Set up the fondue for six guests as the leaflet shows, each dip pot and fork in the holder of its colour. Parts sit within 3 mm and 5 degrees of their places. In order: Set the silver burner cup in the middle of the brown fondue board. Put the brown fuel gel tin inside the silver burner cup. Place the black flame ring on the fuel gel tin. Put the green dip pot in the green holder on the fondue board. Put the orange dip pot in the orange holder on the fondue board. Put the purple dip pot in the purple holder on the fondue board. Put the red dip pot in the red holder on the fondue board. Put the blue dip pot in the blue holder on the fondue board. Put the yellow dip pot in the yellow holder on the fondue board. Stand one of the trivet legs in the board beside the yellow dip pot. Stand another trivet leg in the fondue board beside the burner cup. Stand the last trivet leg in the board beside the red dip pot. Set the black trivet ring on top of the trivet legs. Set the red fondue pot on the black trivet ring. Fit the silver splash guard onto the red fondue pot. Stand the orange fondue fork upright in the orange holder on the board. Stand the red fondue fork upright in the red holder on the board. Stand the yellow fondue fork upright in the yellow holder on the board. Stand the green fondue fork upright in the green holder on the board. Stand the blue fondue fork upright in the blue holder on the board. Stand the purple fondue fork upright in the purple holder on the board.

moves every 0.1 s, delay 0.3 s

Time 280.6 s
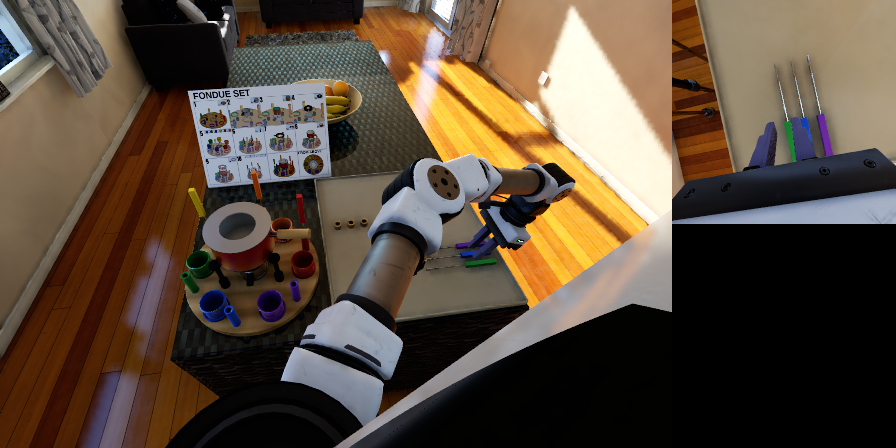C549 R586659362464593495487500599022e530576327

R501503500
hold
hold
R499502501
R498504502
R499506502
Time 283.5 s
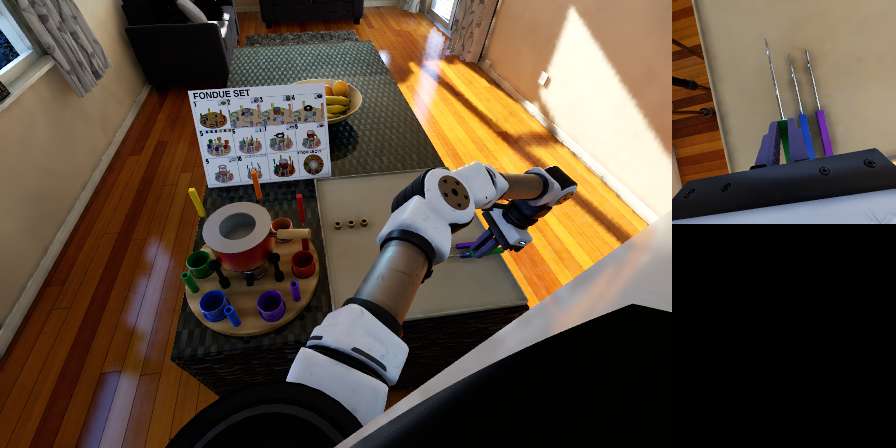C549 R588658363463593495486500599012e533579325

R470456496500499492500
R465459496501499491500e443460504
R461463496501500491500e440459497
R459466495501500490500
R457469495500500489500
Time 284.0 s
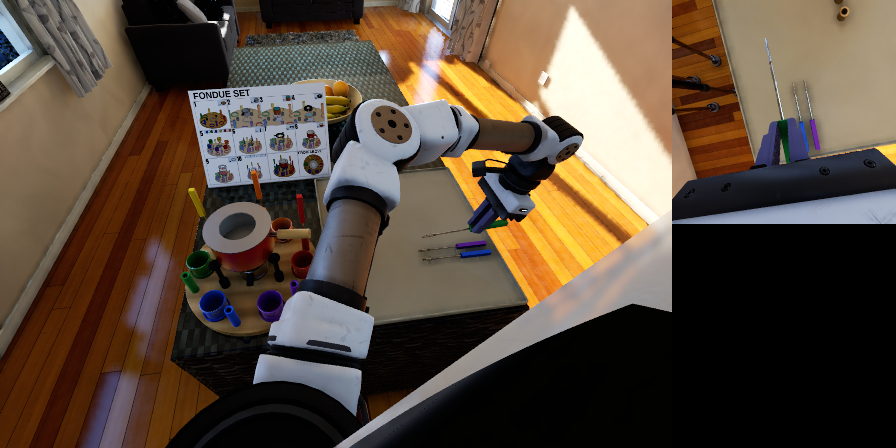C549 R575632361474597497486500599012e512558331

R455472495500500489500e430489489
R454473495501500488500e429497486
R453476495501500488500e429504482
R452477495501500488500e431511478
R452479495501500488500e434512472
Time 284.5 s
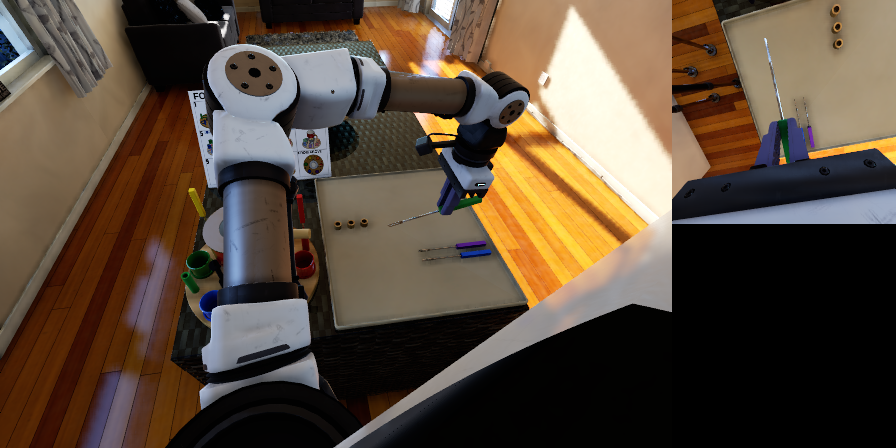C549 R552615359494600499486500599012e477542328

R451481495502500488500e438512466
R451482494501500488500e442512461
R450483495501500487500e446517458
R449485495501500487500e451515454
R449487495502500487500
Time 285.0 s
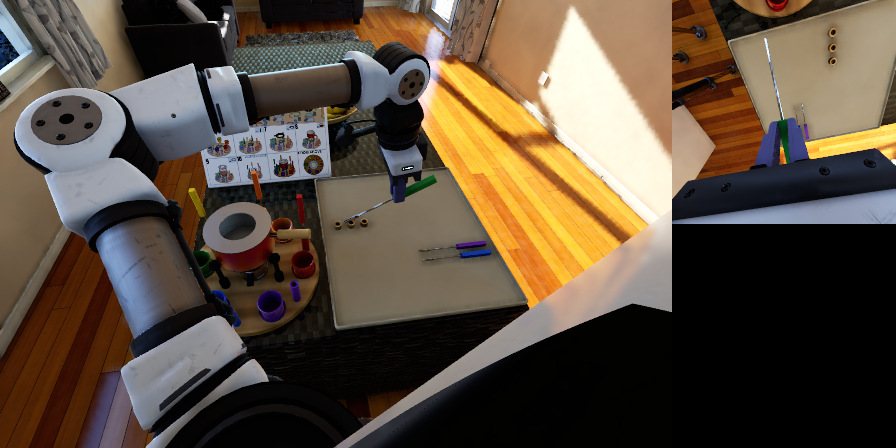C549 R526603356517599503486500599012e440546314

R450487494502500487500
R449489494501500488500
R448490495501500488500
R448492495502500487500
R448493494502500487500
